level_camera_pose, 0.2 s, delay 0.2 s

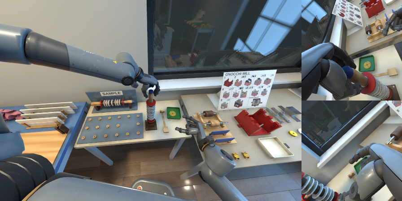R 170 487 282, -77 33 55, 61 13 78, 50, tips 16 1 123, 28 91 125, 6 44 74, -13 40 66. L 0 385 404, 0 100 0, -90 0 -43, 33, tips 17 -22 123, 26 -71 124, 6 -72 125, -13 -40 66. Head 8 47. Camera 715, 0 73 68, 100 0 0
R542622320423533555561513578050t500500500i500500500m500500500r500500500 L500596351500600500410500457033t500500500i500500500m500500500r500500500 E500500

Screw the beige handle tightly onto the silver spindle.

Ri500499500 L500596351501600500436500423033t501501500i499501500r500500499
